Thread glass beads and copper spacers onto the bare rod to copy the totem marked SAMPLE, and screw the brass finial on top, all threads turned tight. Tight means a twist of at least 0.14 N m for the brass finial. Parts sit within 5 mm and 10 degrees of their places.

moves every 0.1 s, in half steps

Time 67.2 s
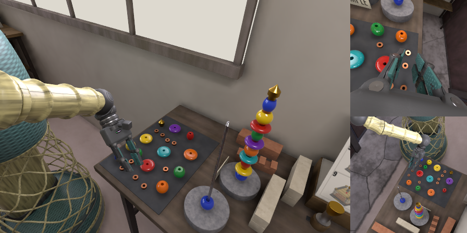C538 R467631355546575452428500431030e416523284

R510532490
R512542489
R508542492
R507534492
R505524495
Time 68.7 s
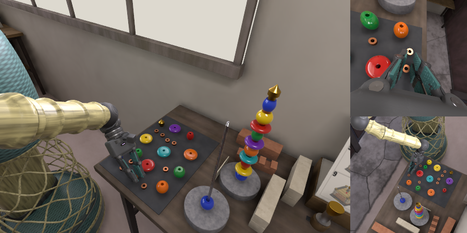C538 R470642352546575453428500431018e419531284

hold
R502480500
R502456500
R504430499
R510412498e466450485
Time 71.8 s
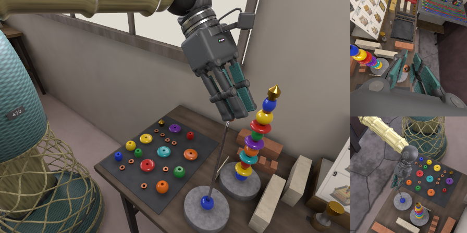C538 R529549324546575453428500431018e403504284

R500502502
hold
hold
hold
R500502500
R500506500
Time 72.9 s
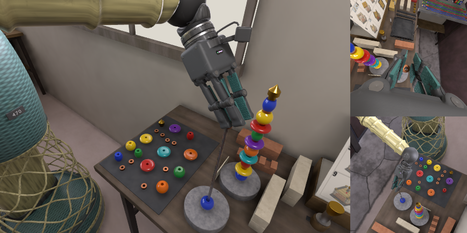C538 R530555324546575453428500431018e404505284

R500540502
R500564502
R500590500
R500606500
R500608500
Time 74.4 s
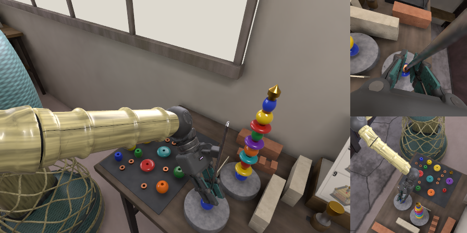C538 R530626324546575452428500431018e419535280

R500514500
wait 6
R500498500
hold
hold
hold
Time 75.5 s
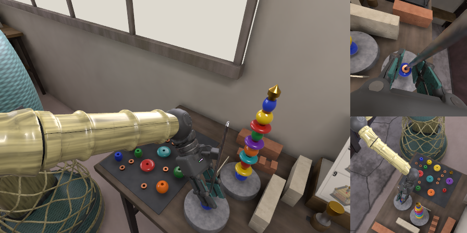C538 R530627324546575453428500430030e419536280

R483494516
R467488534500500500536
R453482556
R444480572
R441484583e506478527
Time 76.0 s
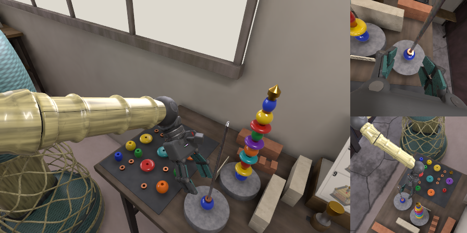C538 R519623337546575453429500430066e419531282

R442486589e512482534
R444488588e515484540
R442490589e516484544
R440494589
R441496587
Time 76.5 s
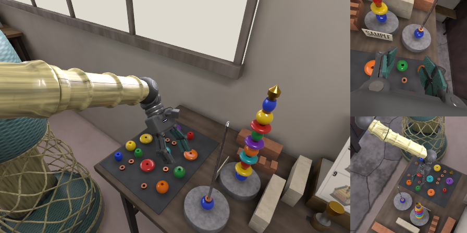C538 R503621360546575453429500430066e422526292

R443498586
R442502589
R441506587e521498557
R439508587e523506558
R439514585
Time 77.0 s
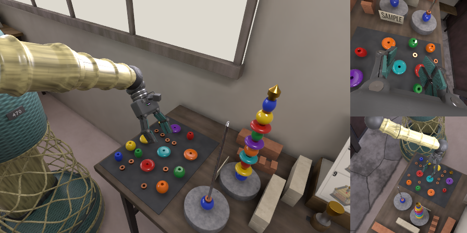C538 R487622384546575453428500430066e427524307

R441520583
R442528579
R444534570
R454534553
R467528536
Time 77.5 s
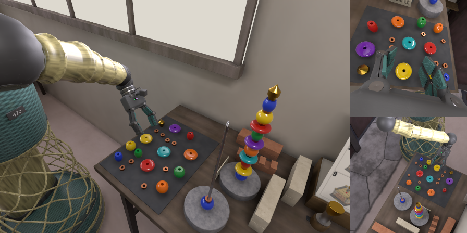C538 R474630402546575453428500430066e433527324

R484518518e510518516
hold
R500500500
hold
R500500500
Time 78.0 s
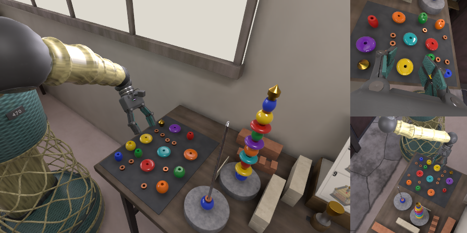C538 R472631403546575453428500430066e434530326

R505514495
R508530492
R508540490
R507542492
R505534495
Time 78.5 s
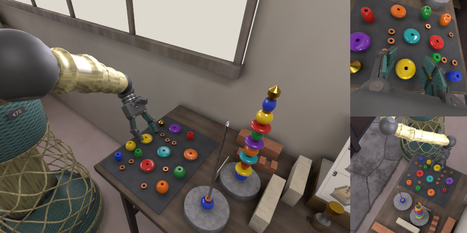C538 R474640401546575453428500430066e436534326

R503524495
R502512498
R500504500
hold
R498500500500500500484
hold
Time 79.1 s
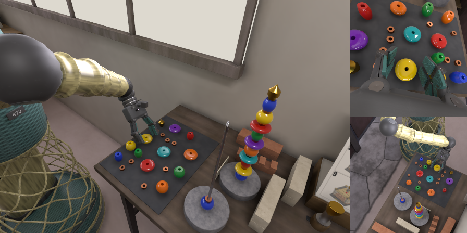C538 R474643401546575453428500430065e436536327

hold
hold
hold
R500500500500500500493
R500500500500500500504
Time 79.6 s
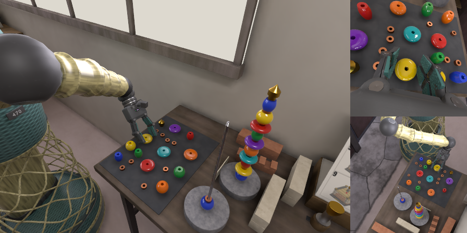C538 R474643401546575453428500430055e436536327

hold
hold
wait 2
R500478500
R500452500
R500424500e482460482
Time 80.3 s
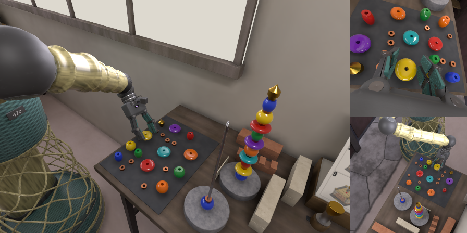C538 R474636401546575453429500430055e435533326

R502404498e477450479
R502392498e470440478
R503388497e469438478
R503388495e467440479
R507388492e465442479
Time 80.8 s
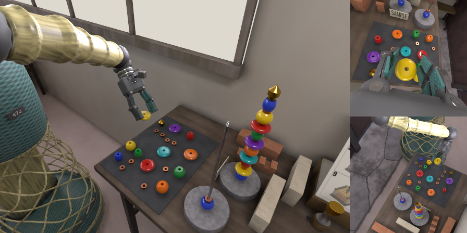C538 R475607400546575453429500430055e427517319

R506390490e465446479
R506390489e465448479
R509390486e464450477
R513392483e463454480
R514392479e462458478
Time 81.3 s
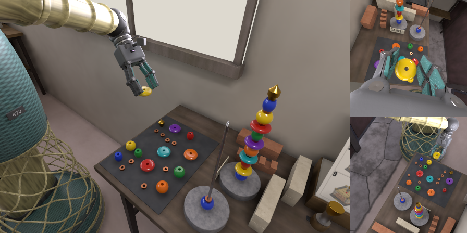C538 R477577396546576453429500430055e417504313

R515394476e462462478
R521394467e464464475
R526400461e465468473
R532406452e467474470
R537414445e470482468
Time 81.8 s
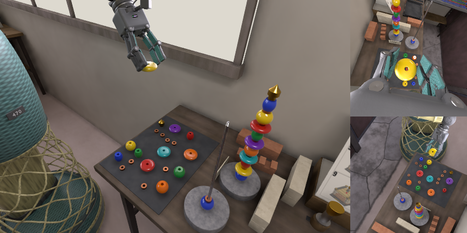C538 R484551385546576453428500430055e408495305

R545426435e475490462
R553440425e479498462
R559460417e485506460
R562474412e489514459
R564490412e495520460
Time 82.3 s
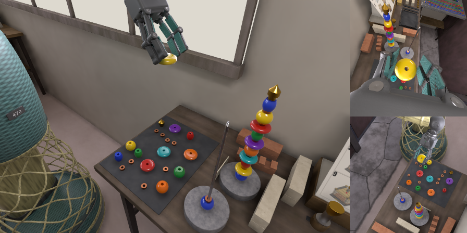C538 R499538364545576453428500430055e403495295

R566500411e500524461
R567510413
R567518413
R565526416
R566530418
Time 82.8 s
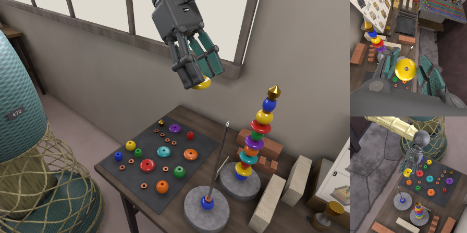C538 R517542340545576453428500430055e403502285

R564534420500500498500
R561532425
R548528440e513534483
R534520460
R516510480
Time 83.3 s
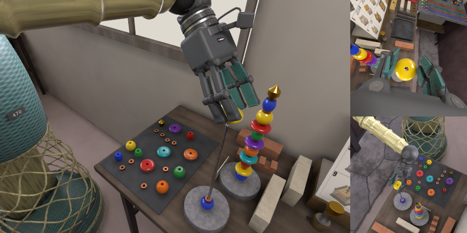C538 R529549324546576453428500430055e406511281

R505502497
hold
R498500502
hold
R498504502
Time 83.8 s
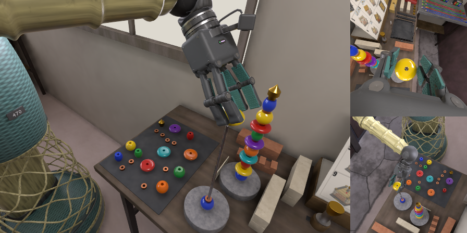C538 R530550323546575453428500430055e406511280

R499506504
R501512504
R500516502
R498518500
R498518500
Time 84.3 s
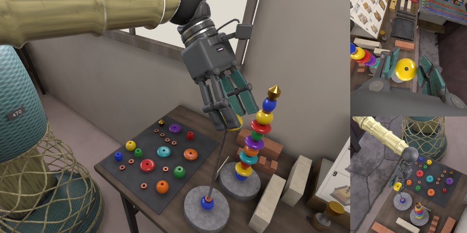C538 R530554324546575453428500430055e407512280

R500524500
R500536500
R500562502
R498584502
R498600502e515542484
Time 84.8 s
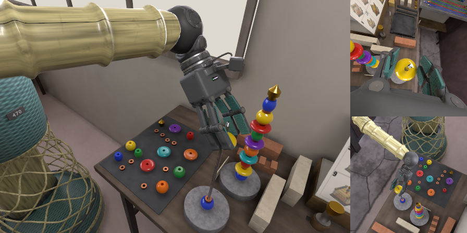C538 R530569324546575452428500430055e408517278

R498606502e519548485
R498610502e518548488
R498610502e519548492
R498610500e519550494
R498608502e519550494
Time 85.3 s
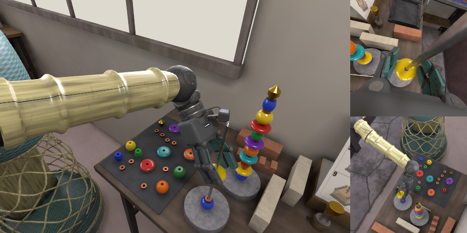C538 R530596324546575452428500430055e413530275

R498608502e520552496
R498604502e518550498
R498588502e516544500
R498568502
R498544502
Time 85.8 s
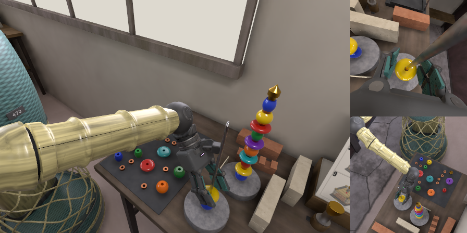C538 R530623324546575452428500431055e418542275

R498528502500500500511
R498512502
hold
hold
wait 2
R484492518
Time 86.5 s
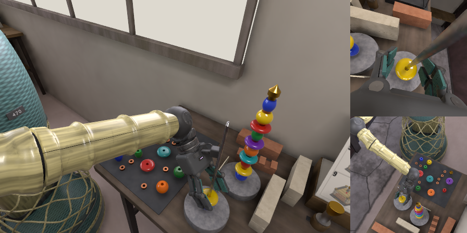C538 R530625324546575452428500430066e419544275

R464486539500500500464
R450480562
R448478579e510482525
R458482595e519488539
R468486605e529488557
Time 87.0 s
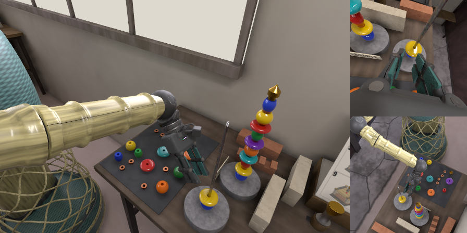C538 R518621341546575453428500430030e420539280

R475490610e535494566
R478494612
R477500610
R477504608
R473510608
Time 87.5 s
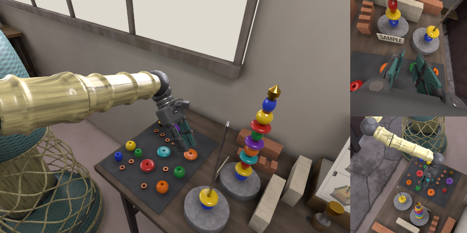C538 R512620371546575452428500431030e429538299

R471518607e531516575
R469530599
R469540589
R471542564
R476538540
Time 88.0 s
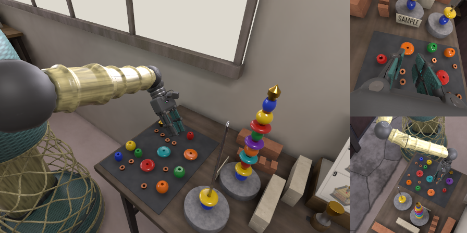C538 R504628395546575452428500431030e437543318

R485524518
R495508507
hold
hold
R505514493
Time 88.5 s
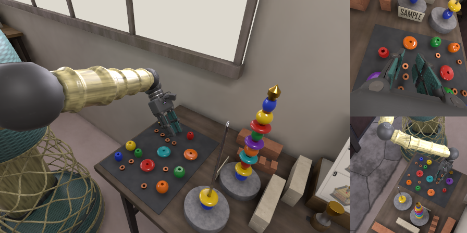C538 R503631398546575452428500431030e438544320

R508530490
R510540490
R508542492
R505536493e505528495
R503524495
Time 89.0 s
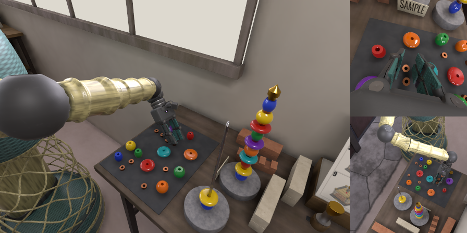C538 R505641395546575452428500431030e439550320

R502512498
R500504500
hold
R500500500500500500484
hold
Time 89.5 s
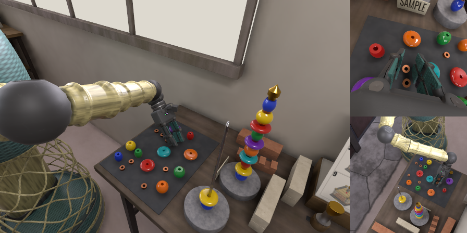C538 R505642395546575452428500431030e439551320

hold
hold
hold
R500498500500500500494
hold
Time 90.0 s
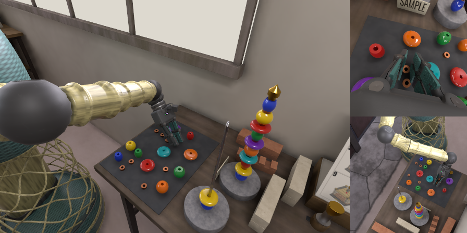C538 R505642395546575452428500431018e439551320

hold
hold
R500480498
R500454498
R503424493
R506404489
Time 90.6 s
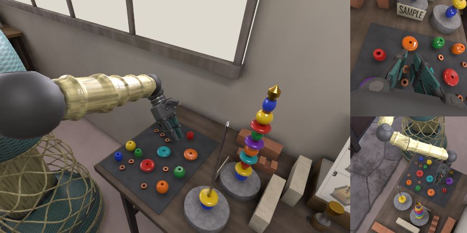C538 R505633394546575453428500430018e437546318

R508396480e477444472
R508394474e477450468
R511396465
R514396460
R517398457
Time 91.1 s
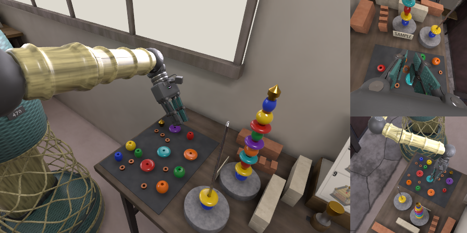C538 R508605386546575453428500430018e430531310

R518402451
R520408444e469462460
R522408442e468466458
R523410436e469468460
R524414433
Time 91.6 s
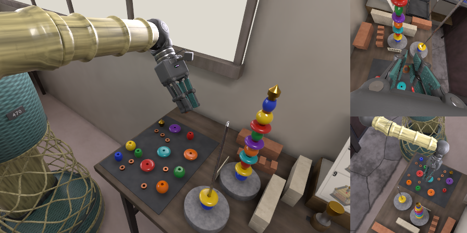C538 R513580371546575453428500430018e422520299

R526420431
R527424426
R528426422
R529430418
R530438413
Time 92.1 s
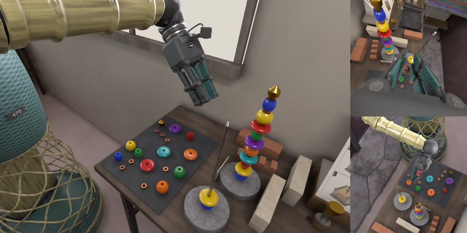C538 R520559351546575453428500430018e413513289

R531446411e475498462
R533456407
R531470411
R526482425
R519496449
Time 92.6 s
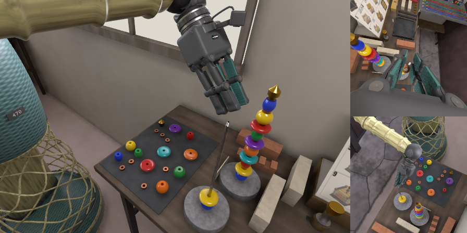C538 R528549327546575453428500430018e408513281

R510500473
hold
hold
R498500502
hold
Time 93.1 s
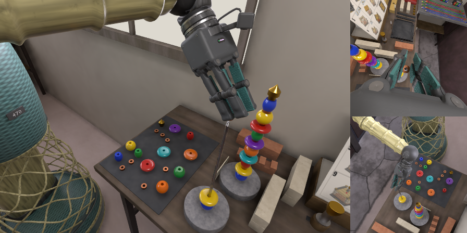C538 R529549324546575452428500430018e407514279

hold
hold
R500500502
hold
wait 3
R500502500
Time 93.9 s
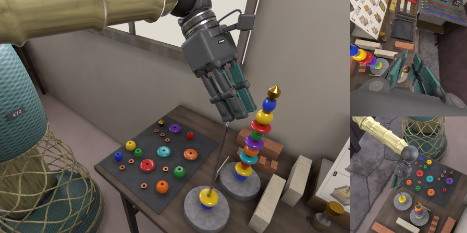C538 R530550324546575452428500430018e407514279

R500506500
R500510500
R500514502
R500516502
R500518500
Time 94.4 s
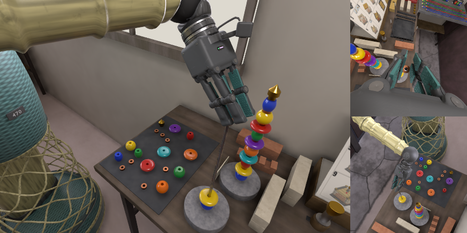C538 R530553324546575452428500430018e408515279

R498522500
R498534500
R500556500e510528488
R500580502e513538485
R500598500e513542485
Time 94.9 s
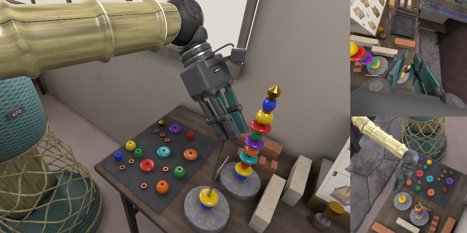C538 R530565324546575452428500431018e409520276

R498602500e513544487
R498604500
R498606500
R500606502
R498606502e517552492
